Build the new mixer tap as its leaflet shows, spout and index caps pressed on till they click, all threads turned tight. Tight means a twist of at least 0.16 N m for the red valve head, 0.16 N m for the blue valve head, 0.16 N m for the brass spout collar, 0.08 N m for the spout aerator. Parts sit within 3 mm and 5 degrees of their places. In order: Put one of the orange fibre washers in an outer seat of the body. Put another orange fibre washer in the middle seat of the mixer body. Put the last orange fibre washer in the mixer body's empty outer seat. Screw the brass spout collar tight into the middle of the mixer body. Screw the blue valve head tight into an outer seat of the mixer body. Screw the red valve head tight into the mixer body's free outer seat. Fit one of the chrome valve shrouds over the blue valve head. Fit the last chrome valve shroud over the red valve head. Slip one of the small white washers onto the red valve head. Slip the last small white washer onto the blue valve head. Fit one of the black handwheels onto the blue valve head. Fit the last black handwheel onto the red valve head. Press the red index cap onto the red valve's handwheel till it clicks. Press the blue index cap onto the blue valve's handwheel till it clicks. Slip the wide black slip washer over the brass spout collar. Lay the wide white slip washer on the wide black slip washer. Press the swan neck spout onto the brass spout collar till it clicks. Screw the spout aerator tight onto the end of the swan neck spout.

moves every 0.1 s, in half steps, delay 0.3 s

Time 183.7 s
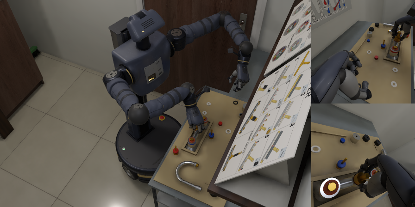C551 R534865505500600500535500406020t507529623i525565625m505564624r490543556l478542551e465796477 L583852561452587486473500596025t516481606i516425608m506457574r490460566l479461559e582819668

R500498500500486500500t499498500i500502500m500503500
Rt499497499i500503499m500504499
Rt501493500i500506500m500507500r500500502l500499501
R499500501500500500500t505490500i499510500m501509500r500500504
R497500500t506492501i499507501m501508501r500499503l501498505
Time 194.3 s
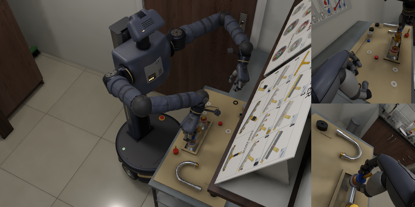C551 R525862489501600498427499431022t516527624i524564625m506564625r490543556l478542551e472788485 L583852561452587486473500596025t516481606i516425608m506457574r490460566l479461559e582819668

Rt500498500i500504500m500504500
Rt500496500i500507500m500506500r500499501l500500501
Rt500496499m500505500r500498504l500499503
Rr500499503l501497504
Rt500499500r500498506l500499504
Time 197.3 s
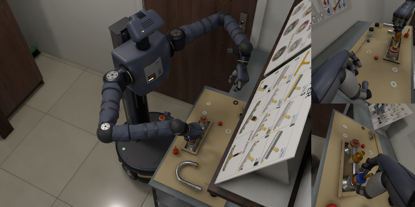C551 R525862489499600500569500572036t515522624i523572626m506572626r490541566l479539560e433815466 L583852561452587486473500596025t516481606i516425608m506457574r490460566l479461559e582819668

R500500500499390499500t499504500i500494500m500494500
R500498500499424501500t499499500i500494500m500497500
R500498500497468503500t499502500i500498500m500498499
Rt500510498i500497499m500496498r500500499l500500499
R499500499497504500500t501517496i499494498m500494497r500500497l500500497
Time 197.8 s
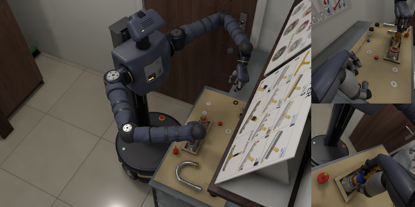C551 R525862489500600501482499598024t516525625i524564626m506564626r490541566l479539560e456819470 L583852561452587486473500596025t516481606i516425608m506457574r490460566l479461559e582819668

R500500500499538499500t501517495i499493497m500493497l501500497e465496488
R500500500500580500500t501518495i499492497m499491497r500500497
R500500500500602500500t501518495i499491497r500500497l501501498e407496479
R500500500500606500500t501519495m499490497l500500498
R500500500500606500500t502519495r500500497l500500498e407482490 Le500500500
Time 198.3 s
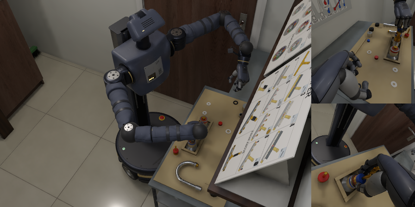C551 R525862489500600500508500600022t515527624i524563625m507564625r490541563l479539557e449819468 L583852561452587486473500596025t516481606i516425608m506457574r490460566l479461559e582819668

R501500499501604499500m500490496r500500497l500500498
R500500497500596497500l500501498e436460503
R499500499499586499500
R499500499500582500500r499501498l500501498
R499500499501580499500
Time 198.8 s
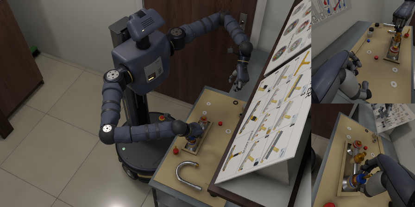C551 R526862489500600500590500543021t515528624i524563625m506564626r490541558l479540553e428813466 L583852561452587486473500596025t516481606i516425608m506457574r490460566l479461559e582819668

R499500499500578500500e502464504
R499500499501578501500t503518495i498490497r500501499l500501499
R499500499501584501500
R499500499500590500500e557478505
R499500499499598501500
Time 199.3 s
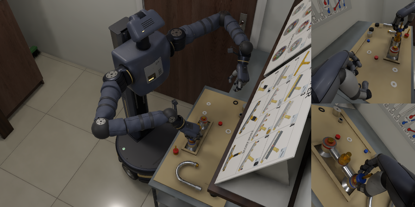C551 R526862489500600500596500471021t516528625i525563626m506564626r490542556l478542551e426804467 L583852561452587486473500596025t516481606i516425608m506457574r490460566l479461559e582819668

R499500499499604501500e593474513
R499500499500608500500
R499500499500608500500
R499500499501608501500e597486532
R497502500500608503500e588452546
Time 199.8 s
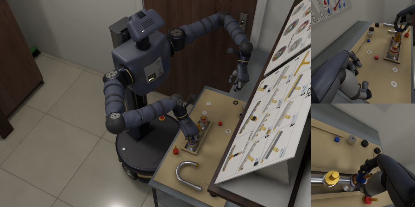C551 R526862488501600500533500405021t517527625i524563626m506564626r490542556l478542551e446799470 L583852561452587486473500596025t516481606i516425608m506457574r490460566l479461559e582819668

R497502500499608501500e583432560
R497500500499606501500t500516495i498491497m500492497r500501500e569440561
R497500500500572500500t500507498i499496499m500497499e542468540
Rt500499500i500501500m500501500r500499500
Rt501498500i500502500m500502500r500499500
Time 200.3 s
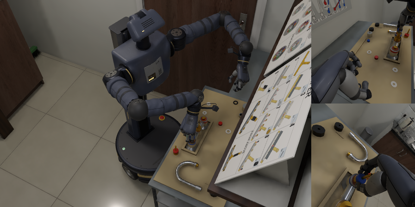C551 R525862488500600500446500416021t517527625i524563625m506563625r490542556l478542551e469788483 L583852561452587486473500596025t516481606i516425608m506457574r490460566l479461559e582819668

R497500500t501498500i500504500m500503500
Rt500497500i500504500m500504500
Rt499495500i500508500m500507500r500500503l500499503
Rt498496500i500506500r500499503
Rt498499500r500499507l501498506
